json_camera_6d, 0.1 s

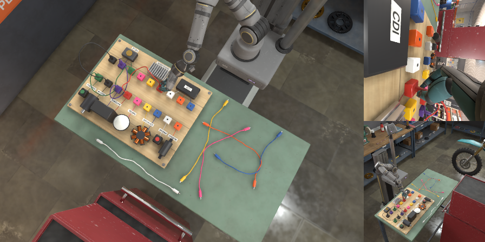R -100 -168 1194, -68 4 73, -20 95 -24, 0, tips 12 33 103, 13 51 105, 5 38 53. Base. Camera 1159, 0 -24 -97
{"arm": {"position": [-0.100, -0.168, 1.194], "rotation": [0.703, 0.313, 0.639, -0.202, 0.949, -0.242], "gripper": 0.000, "thumb": [0.012, 0.033, 0.103], "index": [0.013, 0.051, 0.105], "middle": [0.005, 0.038, 0.053]}, "base": [0.000, 0.000, 0.000]}

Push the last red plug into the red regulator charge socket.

{"arm": {"position": [-0.100, -0.168, 1.198], "rotation": [0.664, 0.441, 0.604, -0.394, 0.893, -0.219], "gripper": 0.000, "thumb": [0.020, 0.060, 0.088], "index": [0.019, 0.021, 0.089], "middle": [0.005, 0.038, 0.053]}, "base": [0.000, 0.000, 0.000]}
